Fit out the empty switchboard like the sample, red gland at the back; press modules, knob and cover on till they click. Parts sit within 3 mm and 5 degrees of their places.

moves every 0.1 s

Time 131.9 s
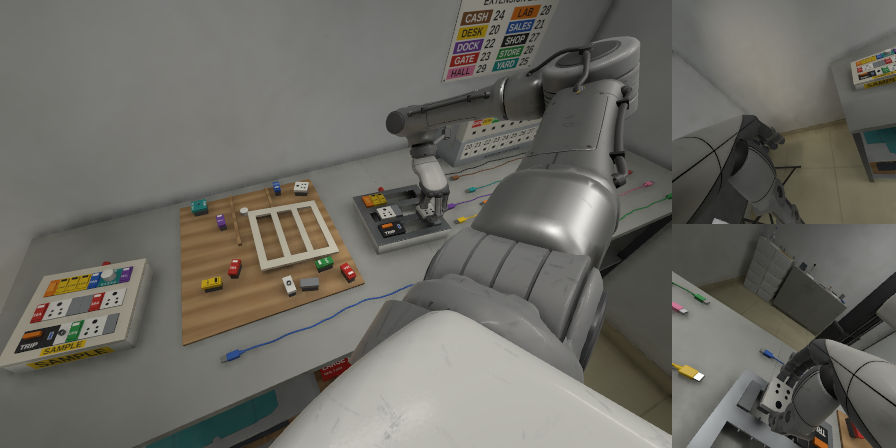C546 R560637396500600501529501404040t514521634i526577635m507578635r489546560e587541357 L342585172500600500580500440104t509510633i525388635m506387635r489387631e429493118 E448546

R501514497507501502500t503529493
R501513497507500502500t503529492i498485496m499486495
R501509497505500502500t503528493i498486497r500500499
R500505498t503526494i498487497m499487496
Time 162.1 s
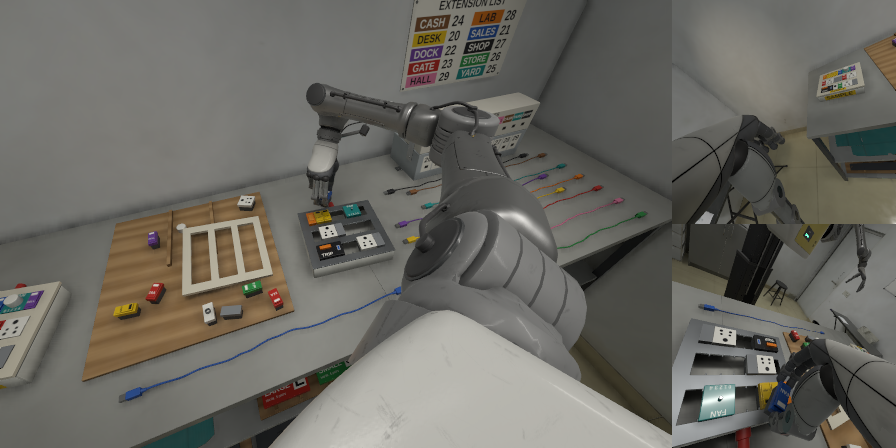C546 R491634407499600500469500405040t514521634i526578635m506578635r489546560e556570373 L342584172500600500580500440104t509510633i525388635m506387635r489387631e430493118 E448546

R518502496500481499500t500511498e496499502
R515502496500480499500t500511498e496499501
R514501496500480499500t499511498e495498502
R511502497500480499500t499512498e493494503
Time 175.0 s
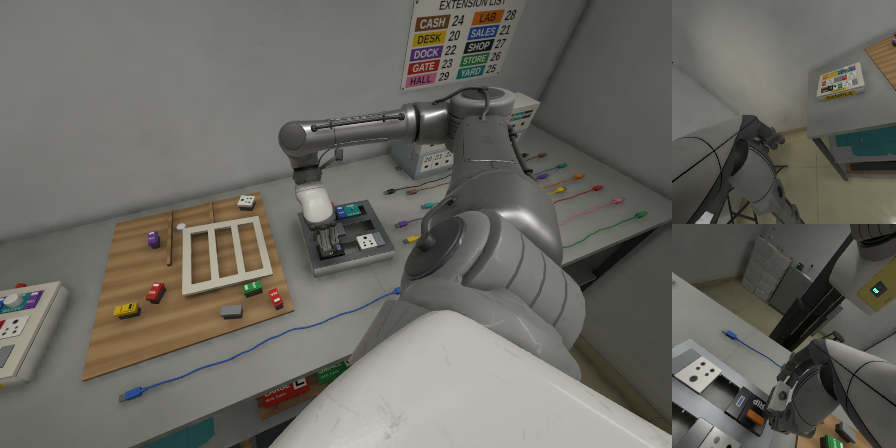C546 R492633366499600500531500405040t514522634i526579635m507579635r489546560e562561372 L342584172500600500580500440104t509510633i525388635m506387635r489387631e430493118 E448546

R537505520500502500500t500511498
R527506514501502500500t500511498
R517507509501502499500t500511498
R508504503t500511498
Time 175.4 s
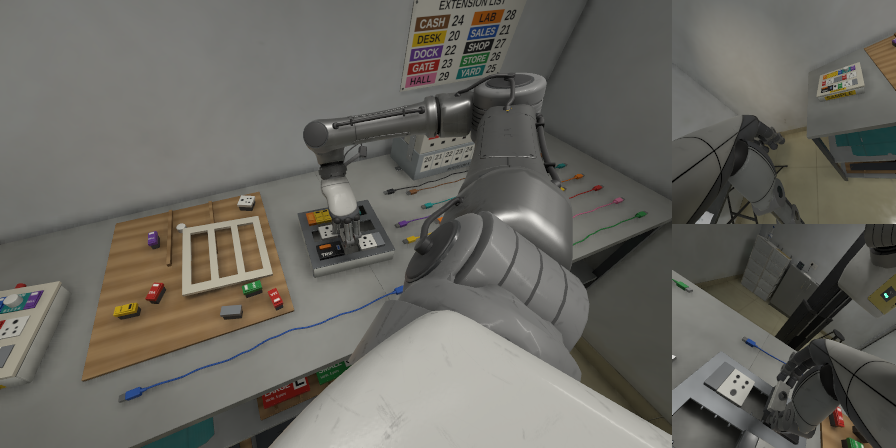C546 R503636373499600500528500404040t514522634i526579635m507579635r489546560e568556369 L342584172500600500580500440104t509510633i525388635m506387635r489387631e429493118 E448546

Rt499511498
Rt499511498
Rt499511498
Rt499511498
Rt499511498
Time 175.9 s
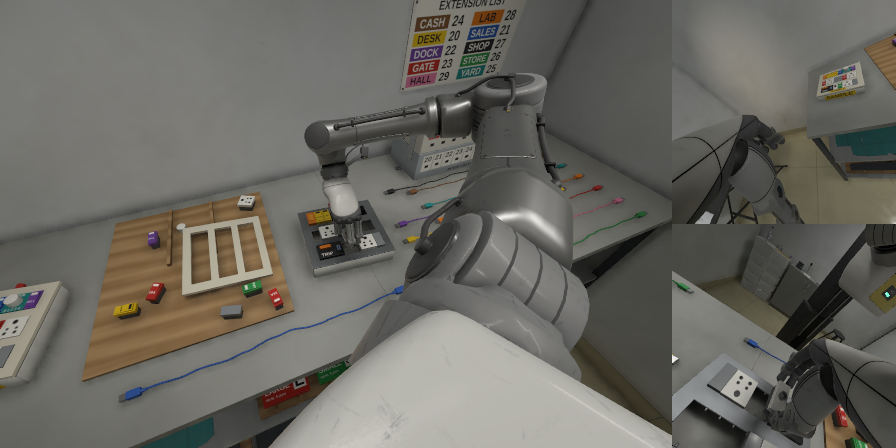C546 R504636373500600501528500404040t514522634i526579635m507579635r489546560e569556369 L342584172500600500580500440104t509510633i525388635m506387635r489387631e429493118 E448546

Rt499511498
R500500499t499511498
Rt499511498
R500499499t499511498
Rt499511498i499495500
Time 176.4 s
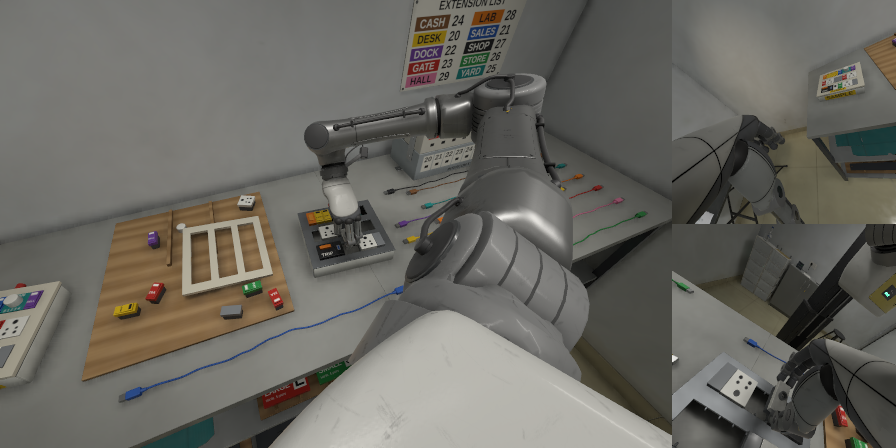C546 R504636373500600501528500404041t514522634i526579635m507579635r489546560e569556369 L342584172500600500580500440104t509510633i525388635m506387635r489387631e429493118 E448546

Rt499511498
R501503498502500501500t500518495i499491498m500491497r500500501
R501509497505500502500t501525493i499487497m500487496
R501512496507500503500t500525493m500488496
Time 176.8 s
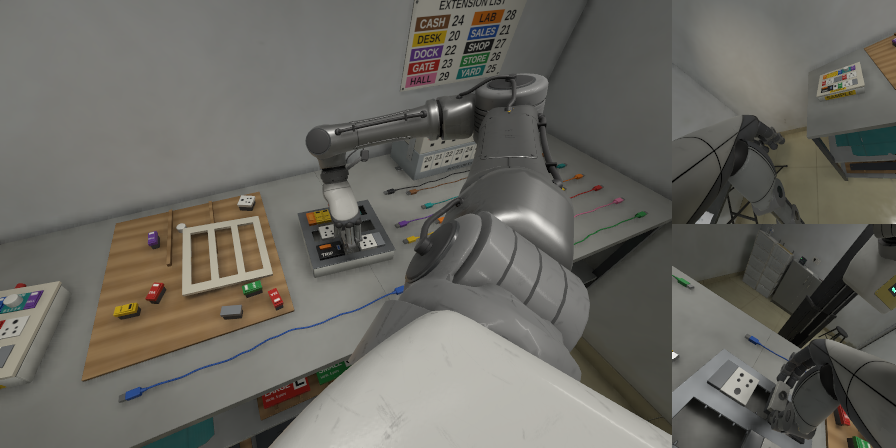C546 R504639373499600505528505404039t514523634i526578635m507579635r489546561e569556369 L342584172500600500580500440104t509510633i525388635m506387635r489387631e430493118 E448546

R502511497507500503500t501527493i499487497m499487496
R502509498t501527492i499486497r500500499
R501506498502501501500t501527492
R501504498t500526493i498487497m500487496
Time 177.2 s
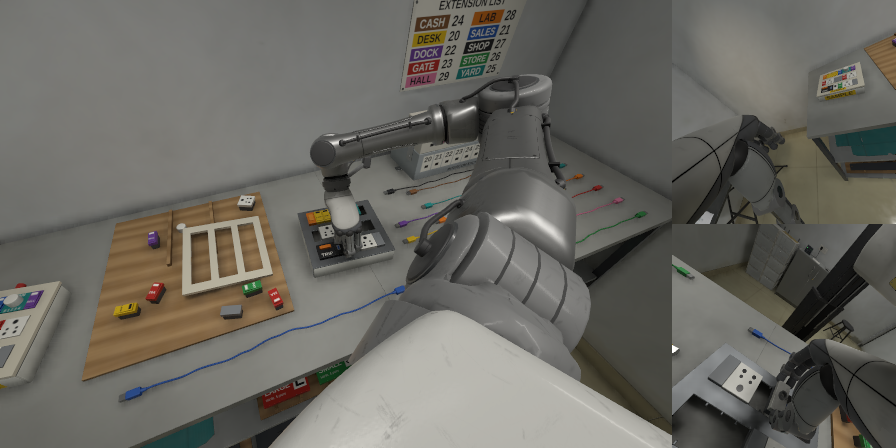C546 R504642372496599510527511404039t514523634i526578635m507579635r489546560e571556368 L342584172500600500580500440104t509510633i525388635m506387635r489387631e429493118 E448546

R501503498t500525493
R501504499498500499500t500524493m500488496
R500507501494500498500t500523494i499489498m499489497
R500509503493499498500t500524494m499490497
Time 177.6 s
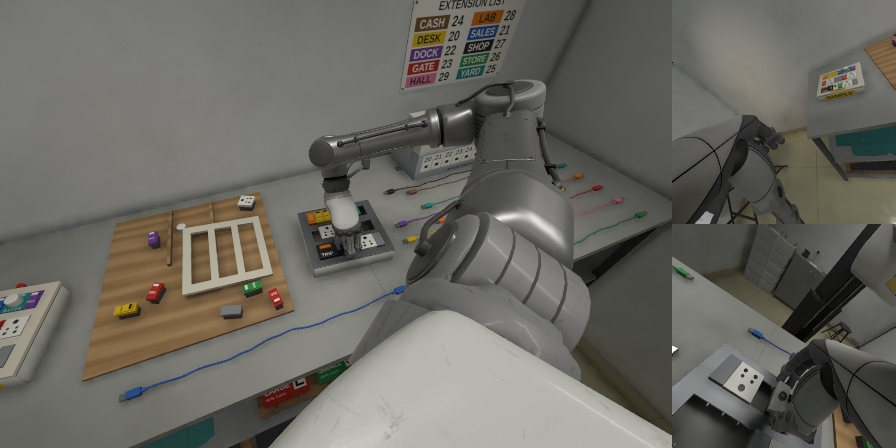C546 R504644373498600505527506404039t514522634i526577635m507578635r489546560e570558369 L342584172500600500580500440104t509510633i525388635m506387635r489387631e429493118 E448546

R499510502493500499500t500526493
R500507501496500499500t500526493
Rt500526494i499489498
Rt500525494m500489497
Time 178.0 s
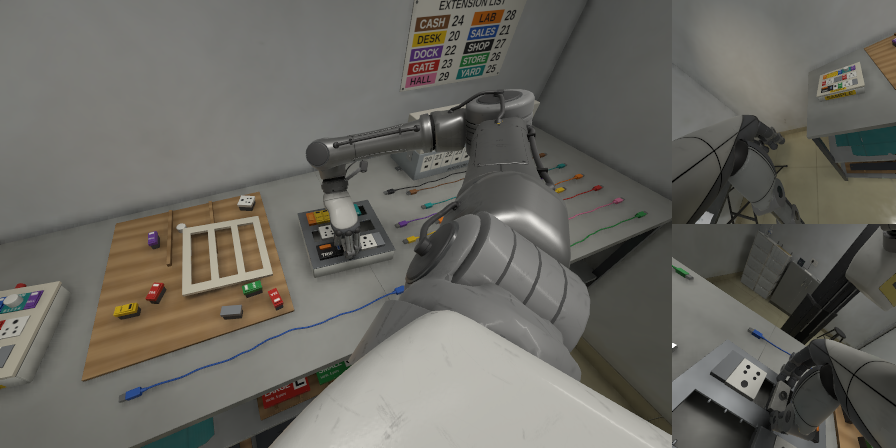C546 R504646373499600501527501404039t514522634i526578635m507578635r489546560e568562369 L342584172500600500580500440104t509510633i525388635m506387635r489387631e429493118 E448546

Rt500526494
Rt500526494
R500501499t500513498i499494499m500494499
R500499500t500500499i499500500m499500500
R500498501t500499500i500501500
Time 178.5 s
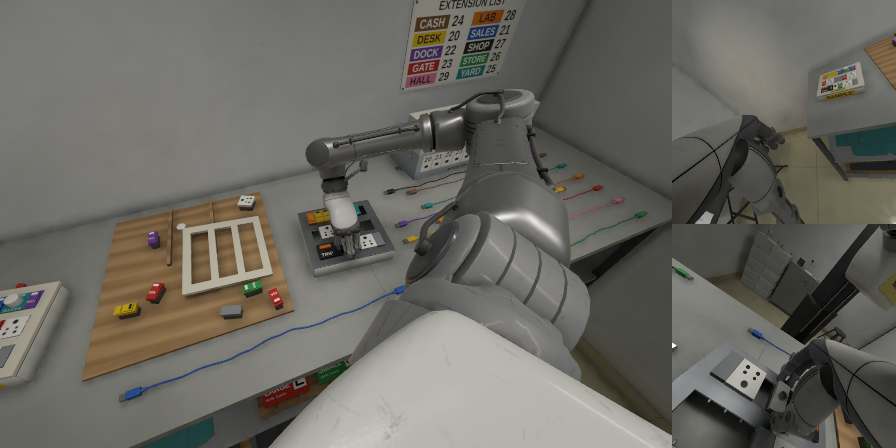C546 R504646373499600501527501404042t514521634i526579635m507579635r489546560e568562369 L342584172500600500580500440104t509510633i525388635m506387635r489387631e429493118 E448546

R500497501m500501500
R500489500499500500500t500499500i500501500
R500478500m500501500
R503476494498500499500t499496500i500505500m500504500r500500501
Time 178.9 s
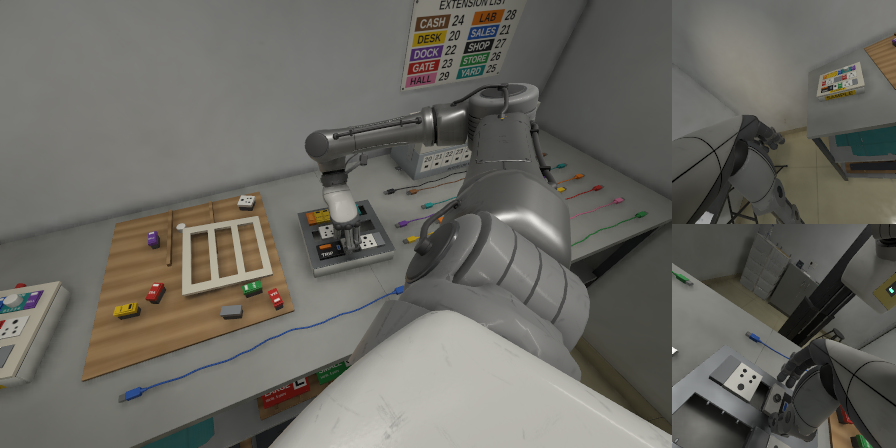C546 R504640373499600500527500404044t514520634i526580635m507581635r489546560e568559369 L342584172500600500580500440104t509510633i525388635m506387635r489387631e430493118 E448546

R507485483497500499500t499493500i500508500m500508500r500498505
R510495476497500499500t498491500i500510500m500510500r500499506
R511500474497500500500t498490500i500511500m500511500r500499506
R509502479t499491500i500509500m500509500r500499506
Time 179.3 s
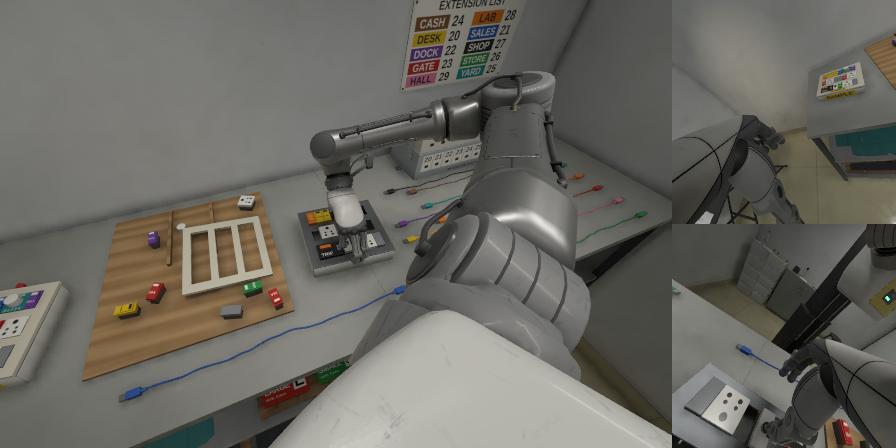C546 R507638364500600496527496404068t512509634i526593636m507593635r489545567e571555368 L342584172500600500580500440104t509510633i525388635m506387635r489387631e429493118 E448546

R505505487i500505500r500499505e501496499
R502507494
R501508499
R501510500
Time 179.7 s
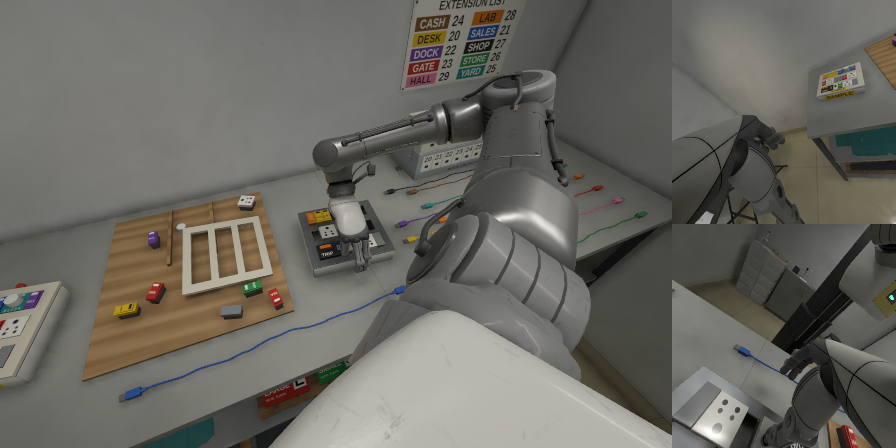C546 R508642362500600495527495404075t511505634i526596636m507597635r489544571e572554368 L342584172500600500580500440104t509510633i525388635m506387635r489387631e429493118 E448546

R501510499
R501513499
R501516500
R501515500t500502501
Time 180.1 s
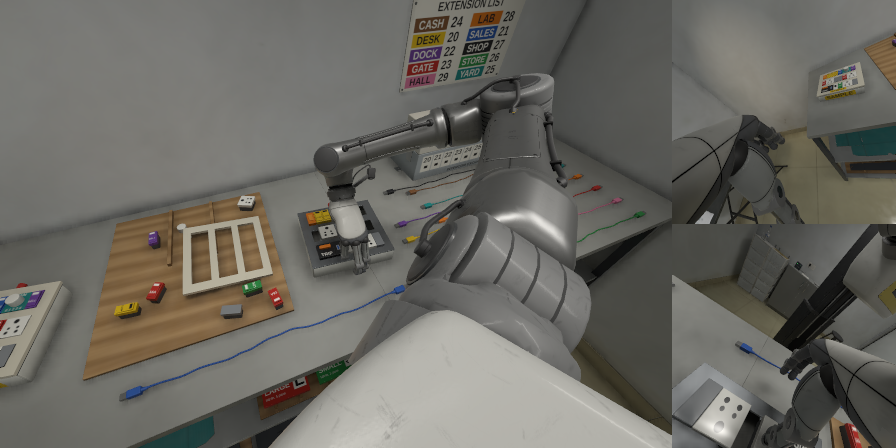C546 R508644363499600498527499404075t511505633i526596636m507597635r489544571e571556369 L342585173500600500580500440104t509510633i525388635m506387635r489387631e429493119 E448546

R501513500
hold
hold
hold
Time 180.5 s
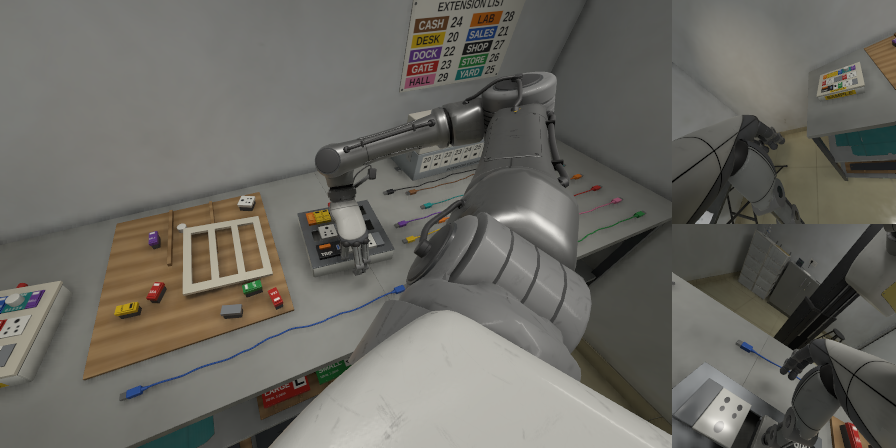C546 R508644363498600500527501404075t511505634i526596636m507597635r489544571e572555369 L342585173500600500580500440104t509510633i525388635m506387635r489387631e429493119 E448546

R501502501t500501501
R499492499494499497500
R488482494496496498500
R475475487498493499500
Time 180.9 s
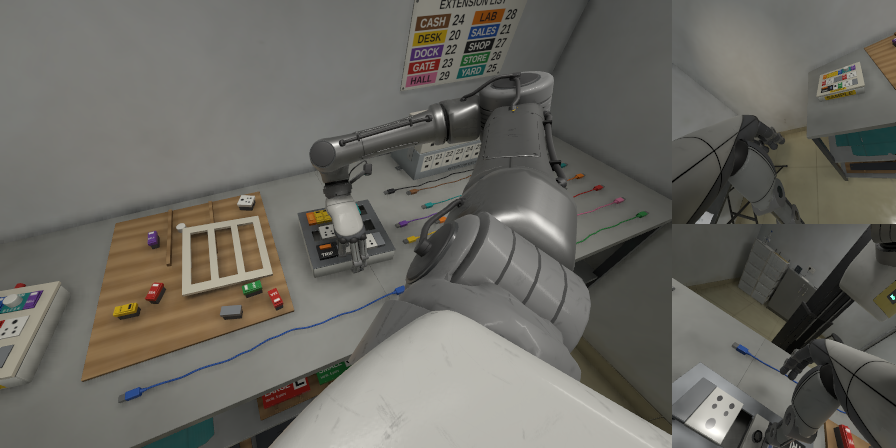C546 R505639360500600497530497405074t511506635i526596636m507597635r489544571e571555367 L342584172500600500580500440104t509510633i525388635m506387635r489387631e429493117 E448546

R463479478500493500500t500500499
R454486474501494500500
R450494473501494500500
R449499474501494500500t500499500
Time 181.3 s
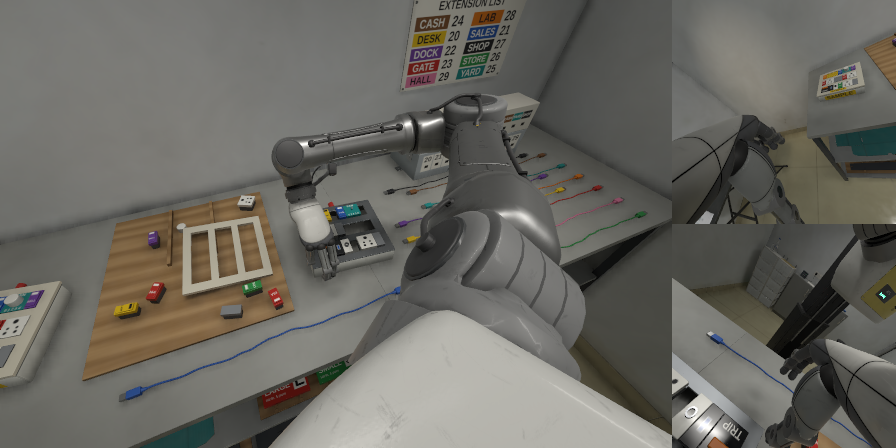C546 R489634352501600498538498407074t511506634i526596636m507597635r489544571e558565373 L342584172500600500580500440104t509510633i525388635m506387635r489387631e429493118 E447546

R449503473500495501500
R451505474501495501500
R456509476501494501500
R464512480501494501500
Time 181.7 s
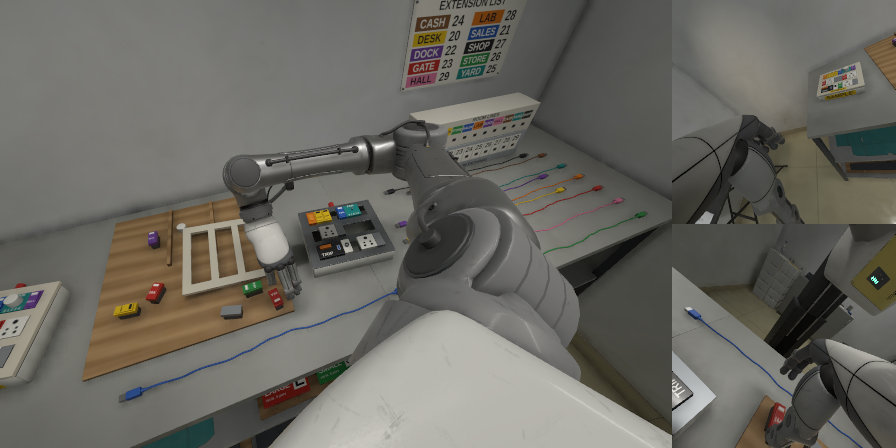C546 R467637340501600499546499411075t511505634i526596636m507597635r489544571e538578375 L342584172500600500580500440104t509510633i525388635m506387635r489387631e430493118 E448546

R476514486501495502500
R488513493501496502500
R497508497
hold
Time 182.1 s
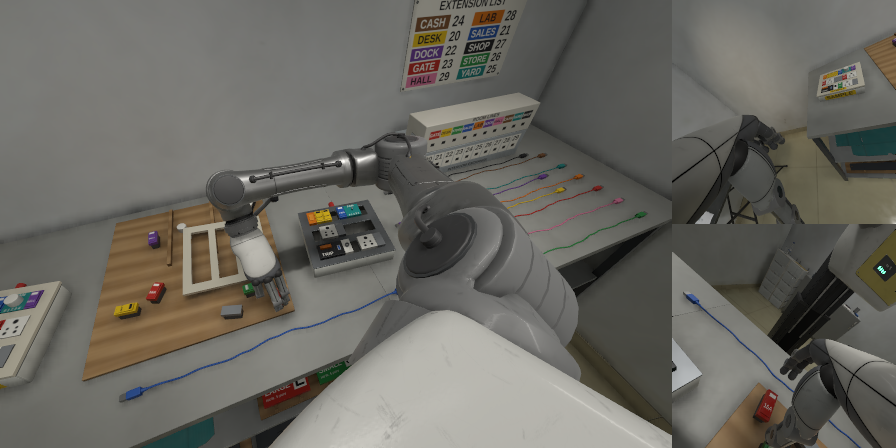C546 R462642338500600500550500414075t511505634i526596636m507597635r489544571e530584374 L343584172500600500580500440104t509510633i525388635m506387635r489387631e430493118 E448546

hold
hold
hold
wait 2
R502500501
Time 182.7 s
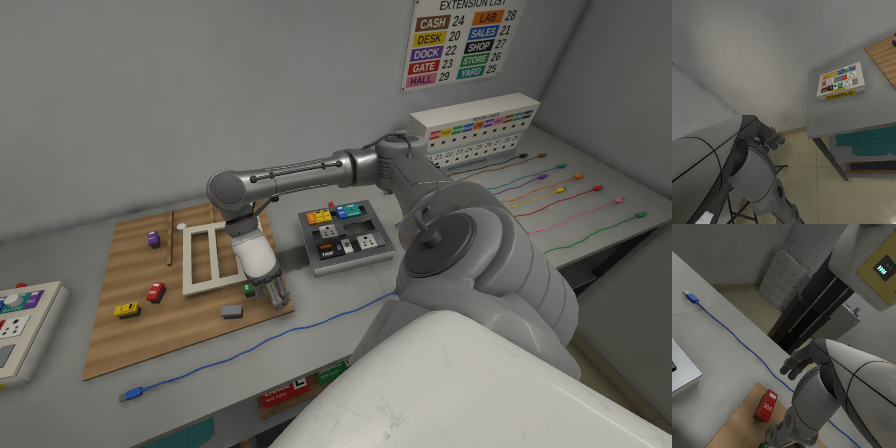C546 R462642338499600500550501414075t511505634i526596636m507597635r489544571e530584374 L342585172500600500580500440104t509510633i525388635m506387635r489387631e430493118 E448546

hold
hold
hold
R500509499t501504500i500497500m500496500
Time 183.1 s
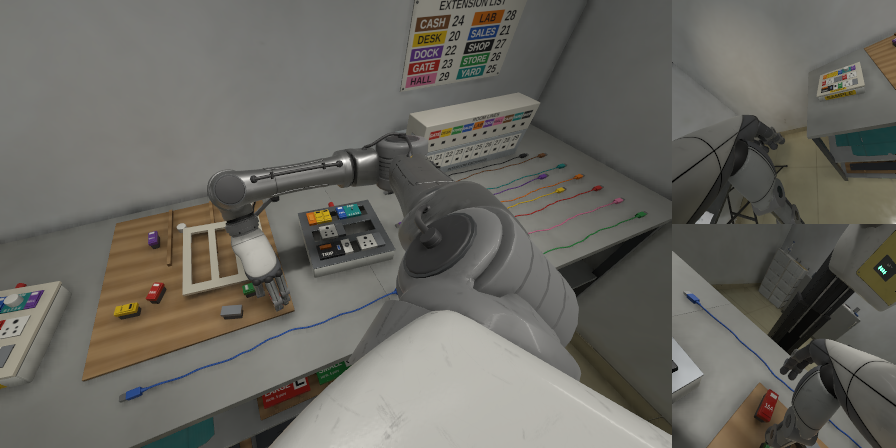C546 R462642338499600500550501414075t511506634i526596636m507597635r489544571e530584374 L342584172500600500580500440104t509510633i525388635m506387635r489387631e430493118 E448546

R500518499500501499500t501507500i500494500m500493500
R500522499t502510500i500491500m500490500
R501519499500501500500t502510500i500490500m500490500
R501514500t502511500i500489500m500489500
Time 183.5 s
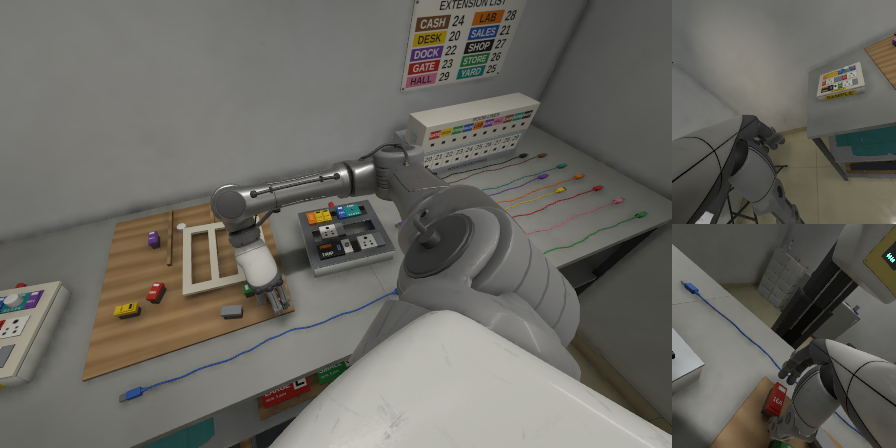C546 R462650338500600500549500413052t513517634i526585636m507585635r489544571e529589372 L342585172500600500580500440104t509510633i525388635m506387635r489387631e430493118 E448546

R501508500t501509500i500490500m500495500
R501503500t500502500i500495500m500495500
Rt500498500i500499500m500499500
Rt500503499i499498499m500498499r500500499
Rt500509499i499496499m500497499r500500497
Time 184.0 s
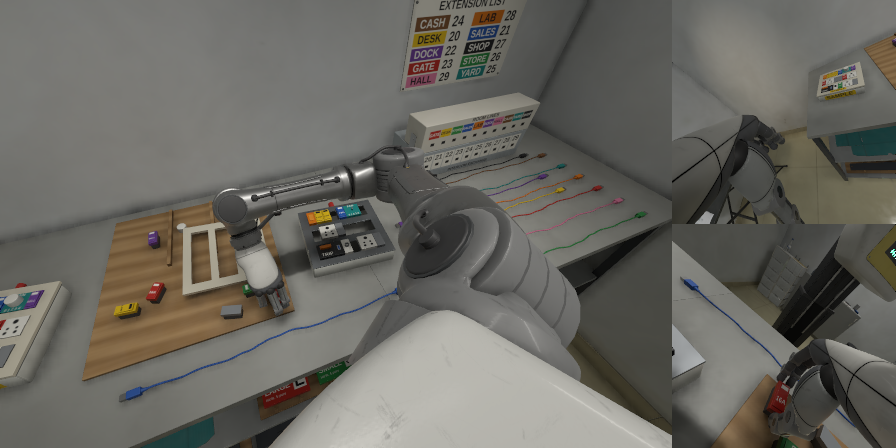C546 R461652338500600500549500413043t514520634i526579635m507580635r489544571e530590372 L342585172500600500580500440104t509510633i525388635m506387635r489387631e430493118 E448546

R501500500t501511498i499495499m500496499
Rt500510498r500500497
Rt500511498i500494499m500494499r500500497
Rt500510499r500500497
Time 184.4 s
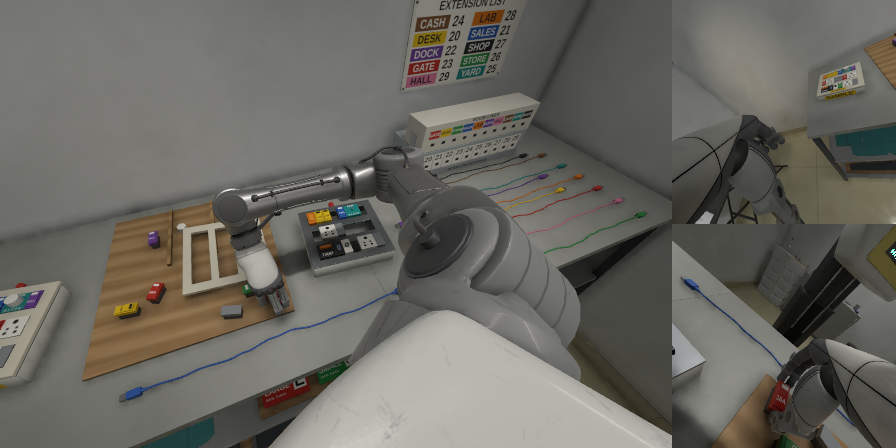C546 R461652338500600500549500413041t514522633i525579635m507579635r489544567e530590372 L342585172500600500580500440104t509510633i525388635m506387635r489387631e430493118 E448546

R501498500t500510499r500500497
R501490500t500511498r500501497e498492503
R501480500t500511498r500501497
R501472500500503500500t500511498r500501497
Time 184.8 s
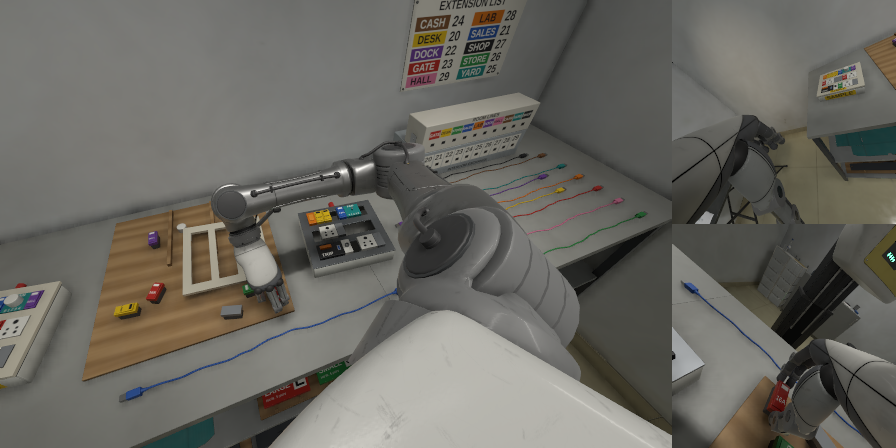C546 R461648338500600500549500413040t514522634i526578635m507579635r489545563e530587373 L342585172500600500580500440104t509510633i525388635m506387635r489387631e430493118 E448546

R501472499500507500500t500511498r500501498
R501479501500513500500t500511498
R502489502500517500500t500511498r500501499
R503494503499520500500t500511498
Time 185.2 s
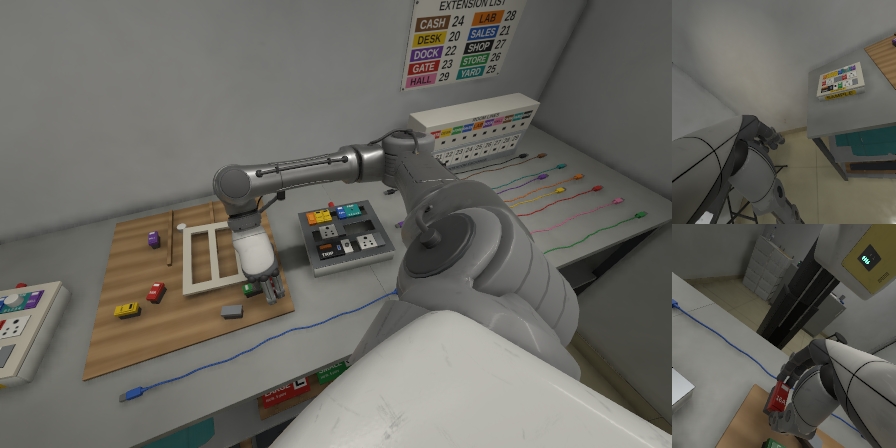C546 R462640338500600501534501406040t514522634i526578635m507579635r489546561e534582374 L342585172500600500580500440104t509510633i525388635m506387635r489387631e430493118 E448546

R503494504499520500500t500511498
R504494505500520500500t500511498
R504494505500520501500t500511498
R505495506500520501500t500511498
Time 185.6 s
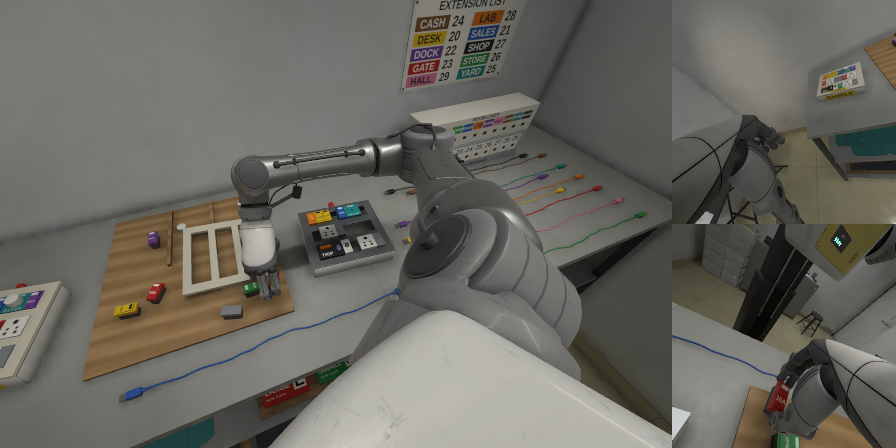C546 R462638340500600500506500400040t514522634i526578635m507579635r489546560e542579374 L342585172500600500580500440104t509510633i525388635m506387635r489387631e430493118 E448546

R505495508500520500500t500511498
R505495509500520500500t500511498
R505495509500520500500t500511498
R506495509500520501500t500511498
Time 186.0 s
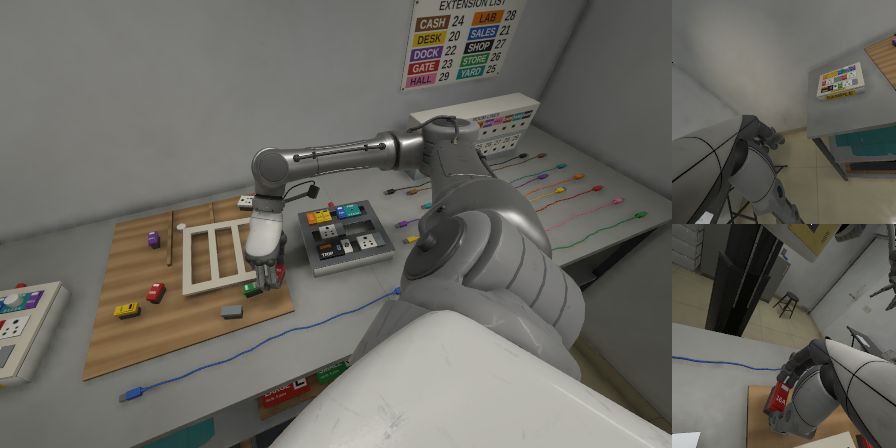C546 R464636343501600500477500403040t514522634i526578635m507579635r489546560e552575373 L342585172500600500580500440104t509510633i525388635m506387635r489387631e430493118 E448546

R506496510500520501500t500511498
R507496511500520500500t500511498
R507496511500520500500t500511498
R507497512500520500500t500511498
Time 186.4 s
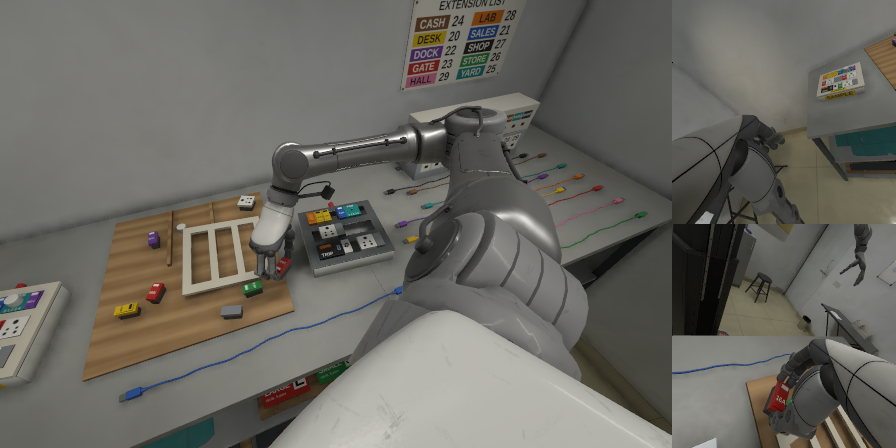C546 R466634347501600500454500411040t514522634i526578635m507579635r489546560e561569371 L342585172500600500580500440104t509510633i525388635m506387635r489387631e430493118 E448546

R507497512500520501500t500511498e519480495
R507497512500520501500t500511498e519481494
R508497513500520500500t500511498e517482494
R508498513500520500500t500511498
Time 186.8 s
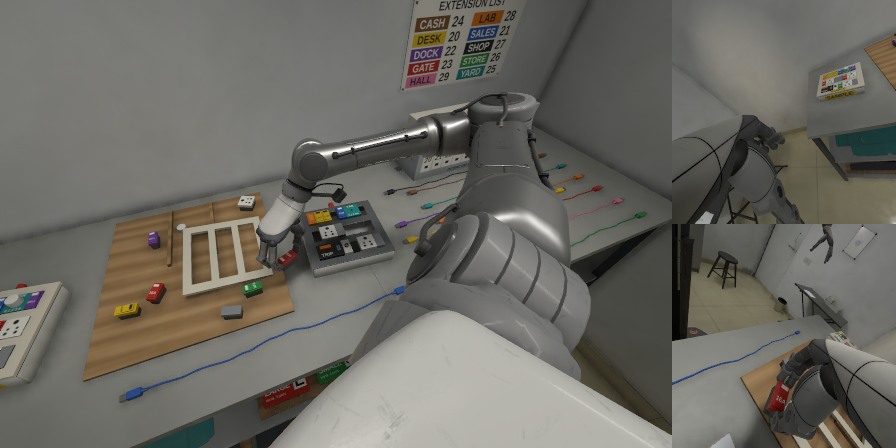C546 R469633353500600500428500431040t514522634i526578635m507579635r489546560e569562369 L342585172500600500580500440104t509510633i525388635m506387635r489387631e429493118 E448546

R507498513500520500500t500511498
R507498513501520501500t500511498
R508498514501520501500t500511498
R508498513500520500500t500511498
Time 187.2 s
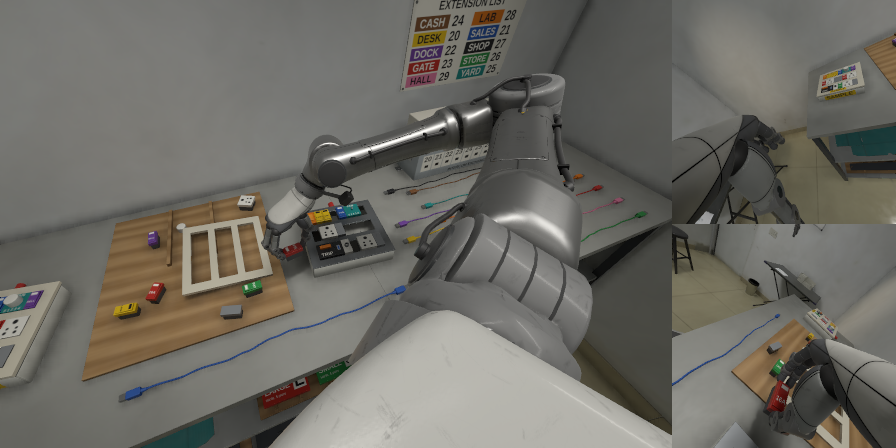C546 R471633359500600500411500454040t514522634i526578635m507579635r489546560e575554366 L342584172500600500580500440104t509510633i525388635m506387635r489387631e429493118 E448546

R508498513500519500500t500511498
R507499514501520500500t500511498
R508499514501520500500t500511498
R508499513500520500500t500511498
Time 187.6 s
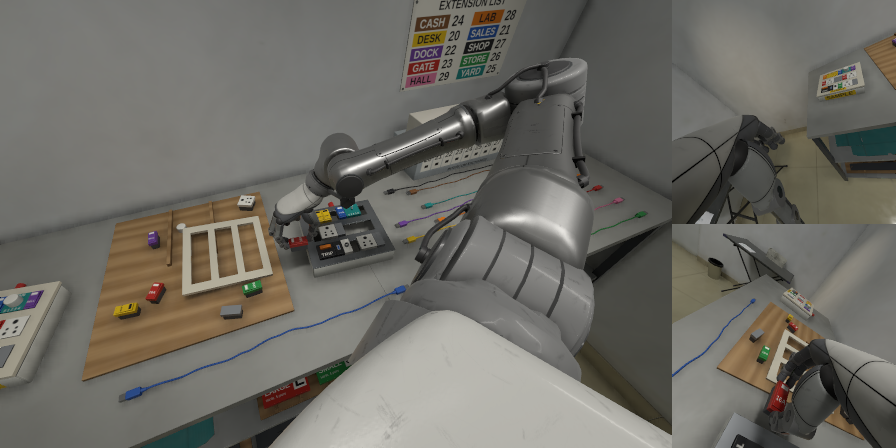C546 R474632365501600500402501481040t514522634i526578635m507579635r489546560e579549363 L342584172500600500580500440104t509510633i525388635m506387635r489387631e429493118 E448546

R508500513500520501500t500511498
R507500513501520501500t500511498
R507500513501520500500t500511498
R507500512500520500500t500511498
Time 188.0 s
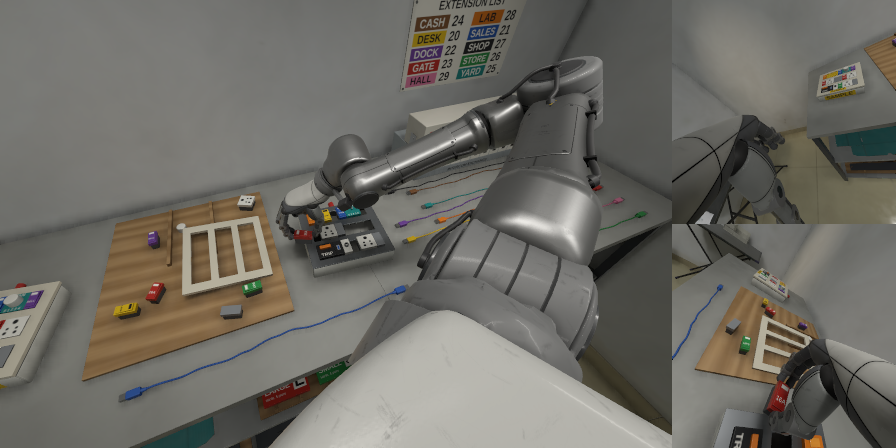C546 R477632371500600500400500509040t514522634i526578635m507579635r489546560e583549361 L342584172500600500580500440104t509510633i525388635m506387635r489387631e429493118 E448546

R507501512500521500500t500511498
R507501511500521500500t500511498
R506501511501520500500t500511498
R506501510501520500500t500511498
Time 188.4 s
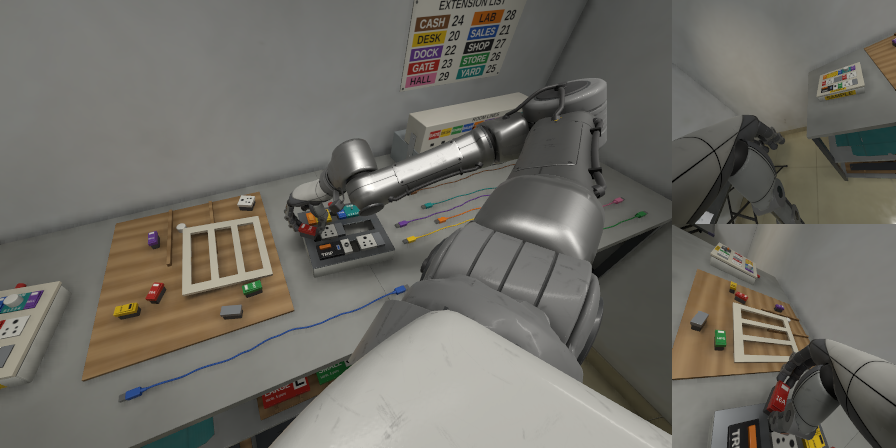C546 R479633376500600500407500537040t514522634i526578635m507579635r489546560e587556358 L342584172500600500580500440104t509510633i525388635m506387635r489387631e429493118 E448546

R506501510501520500500t500511498
R505501509500520500500t500511498
R505502508500520500500t500511498
R504501507501520500500t500511498
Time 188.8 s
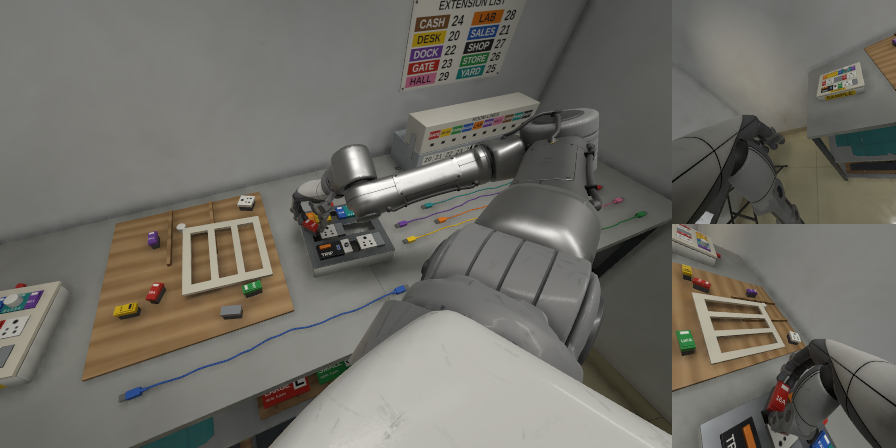C546 R481634380500600499422500562040t514522634i526578635m507579635r489546560e588566356 L342584172500600500580500440104t509510633i525388635m506387635r489387631e429493118 E448546

R504502507501520500500t500511498m499495499
R504502506500520499500t500511498
R503502505500520499500t500511498
R502502503500520500500t500511498
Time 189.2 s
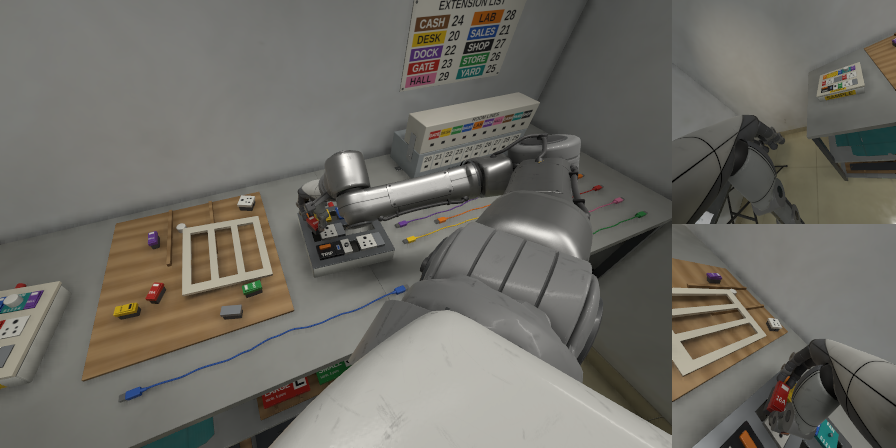C546 R482635383500600500443500582041t514522634i526578635m507579635r489546560e586576356 L342584172500600500580500440104t509510633i525388635m506387635r489387631e429493118 E448546

R502503502501519500500t500511498
R502503501501518499500t500511498
R501502501500516499500t500511498
R501501500500511500500t500511498
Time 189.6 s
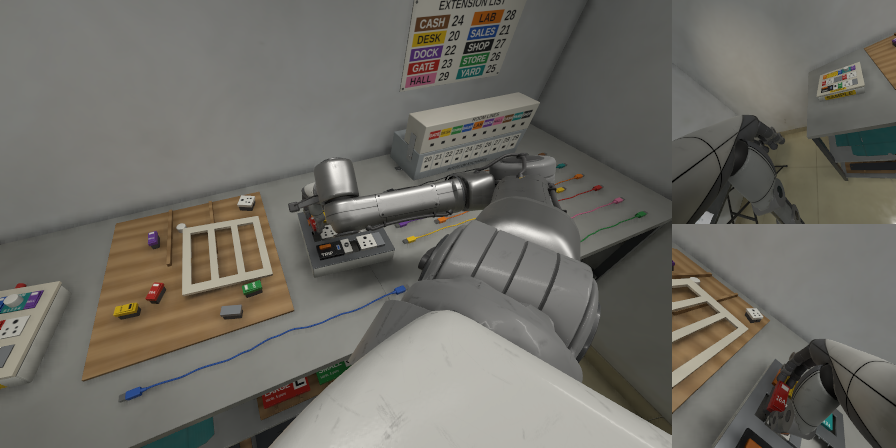C546 R483636384500600500463500593041t514522634i526578635m507579635r489546560e581585356 L342584172500600500580500440104t509510633i525388635m506387635r489387631e429493118 E448546

R501500500500507500500t500511498
Rt500511498
R501500499t500511498
Rt500511498
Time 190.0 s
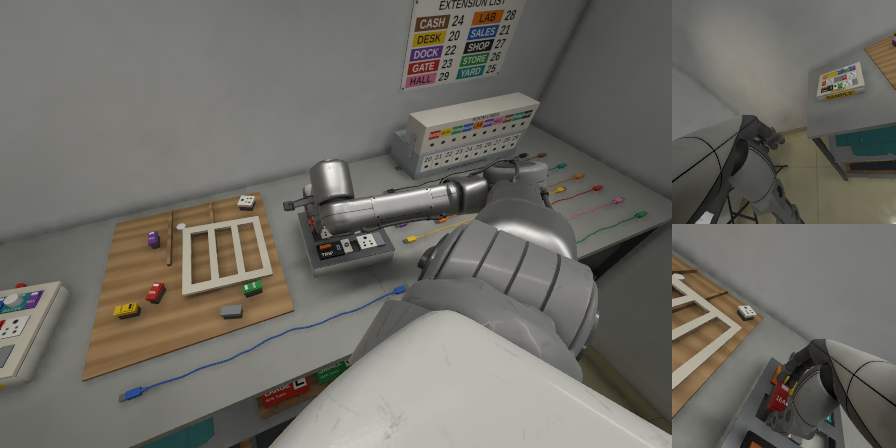C546 R483636384500600500472500596041t514522634i526578635m507579635r489546560e580587356 L342584172500600500580500440104t509510633i525388635m506387635r489387631e429493118 E448546

Rt500511498
R500500500t500514497i499493499m500493498
R500506501496501499500t501523494i499489498m500489496r500500501
R500512502493501498500t502528492i499486497m500487495
R500513502493500498500t502529492i499485497m499486495
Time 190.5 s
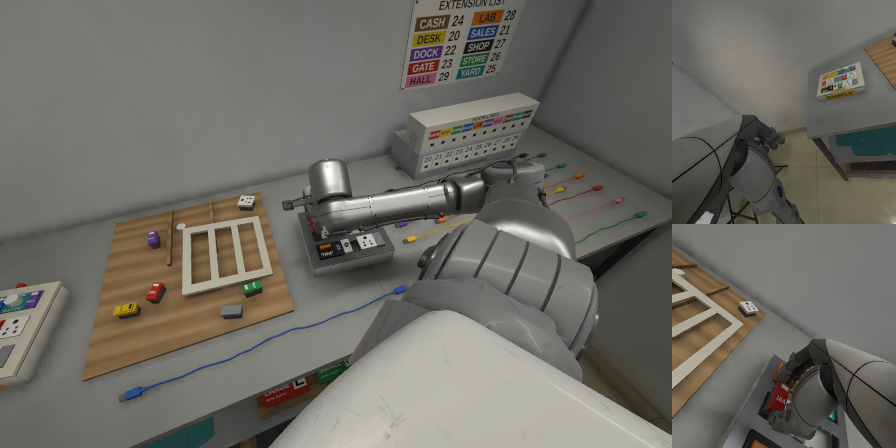C546 R483639384501600495473505596039t514523634i526578635m507579635r489546561e579588357 L342584172500600500580500440104t509510633i525388635m506387635r489387631e429493118 E448546

R500510502495500498500t502528492r500500499
R501507501497500499500t502528492
R501504500t502527493i498486497m500486496
R501503501t501525493i498487497m500487496
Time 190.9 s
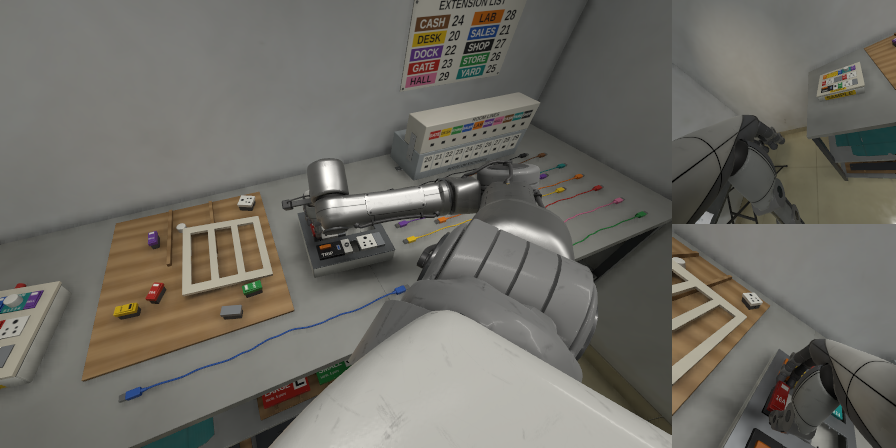C546 R483643384503599490472511596039t514523634i526578635m507578635r489546560e578589357 L342584172500600500580500440104t509510633i525388635m506387635r489387631e429493118 E448546

R501504501501500500500t501524494i498488498m500488497
R501505499504500501500t501522495i499489498m499489497
R501506497507500502500t501521495i499490498m499490497
R502508497508500503500t501519496i499491498m499491498
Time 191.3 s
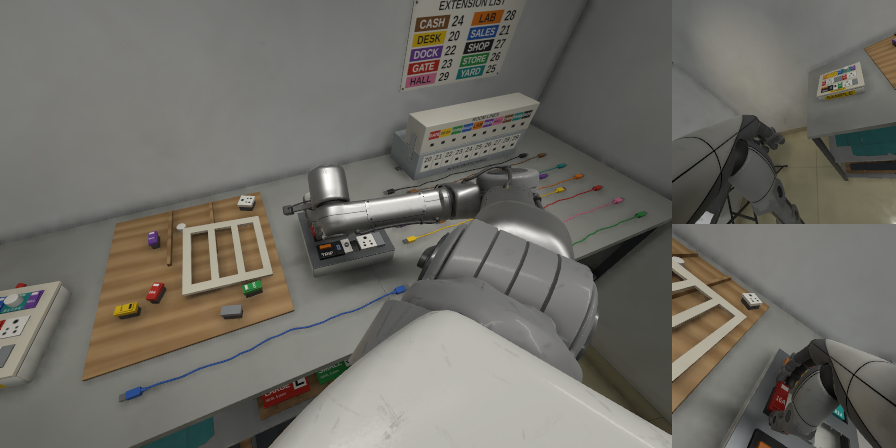C546 R483644385502600495472506596039t514522634i526578636m507578635r489546560e578591356 L342584172500600500580500440104t509510633i525388635m506387635r489387631e429493118 E448546

R502508497506500502500t500518496i499492498m500492498
R502507498t501519496
R501504499t501521495i499490498m500491497
Rt501524494i499489498m499489497
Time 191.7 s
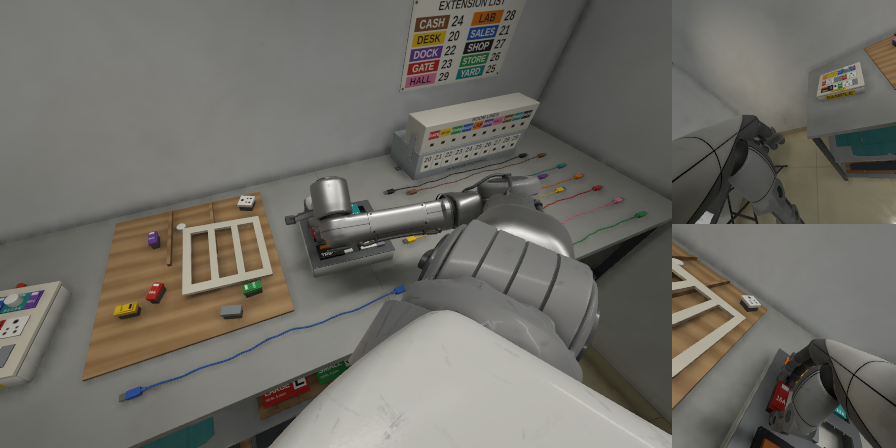C546 R483646384500600500472500596039t514522634i526578635m507578635r489546560e579594354 L342584172500600500580500440104t509510633i525388635m506387635r489387631e429493118 E448546

Rt501527493i499488497m499488496
Rt501521495i499490498m500490497
R501501498t500507499i500497499m500497499
R501499497t500499500i500501500m500501500
R501497498
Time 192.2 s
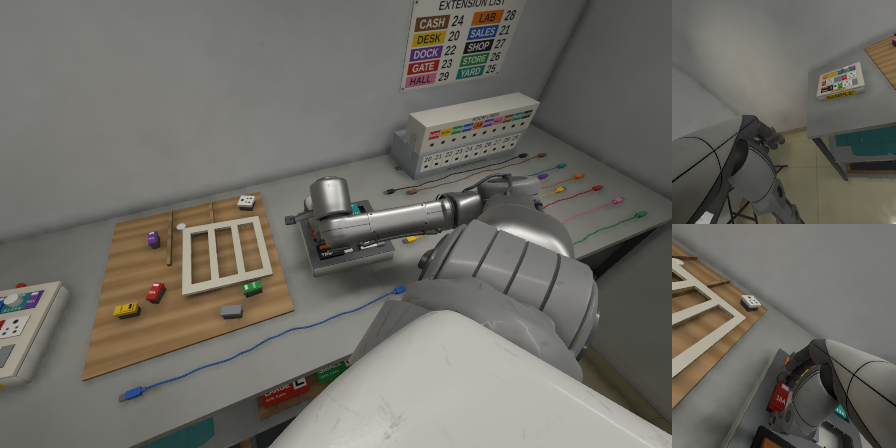C546 R483646384500600500472500596041t514522634i526579635m507579635r489546560e579594354 L342584172500600500580500440104t509510633i525388635m506387635r489387631e429493118 E448546

R501495498t500499500i499500500m501500500
R501486498501500501500t500499500i500501500m500501500e501490504
R500479500t500497500i500503500m500503500
R497482511502500501500t499494500i500507500m499507500r500499503
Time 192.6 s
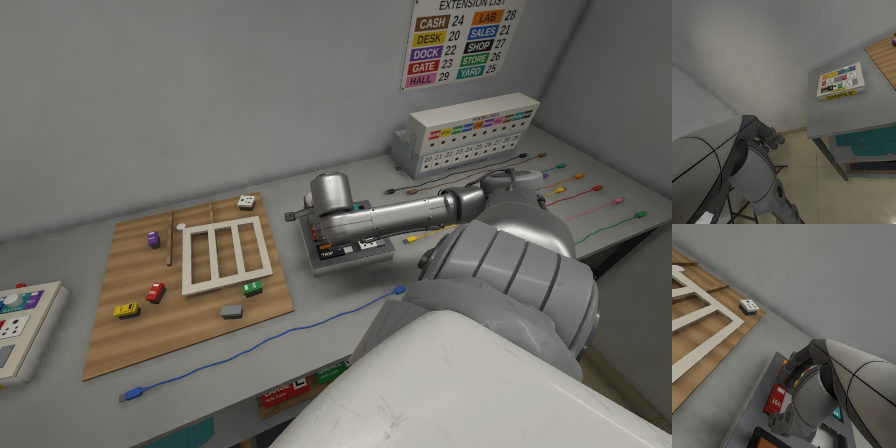C546 R483641384500600501472499596045t514520634i526581635m507581635r489546560e580591355 L342584172500600500580500440104t509510633i525388635m506387635r489387631e429493118 E448546

R493491522503500500500t499491500i500509500m500509500r500498506
R491498527503500500500t498490500i500510500m500510500r500498508
R491500525503500501500t498490500i500510500m500510500r500499506
R494503516t499494500r500499505
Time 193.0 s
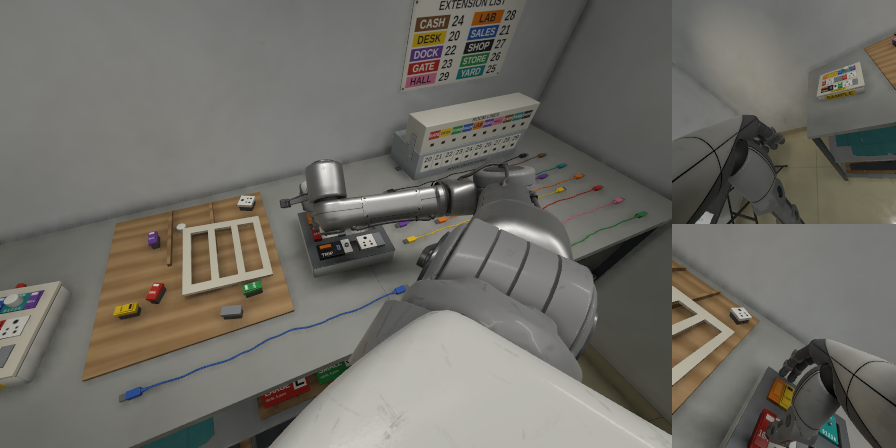C546 R479640393499600504472496596069t512508634i526593635m507593635r489544568e576590357 L342585172500600500580500440104t509510633i525388635m506387635r489387631e429493118 E448546

R498505508
R500508502r500500502
R501509500
R501511499
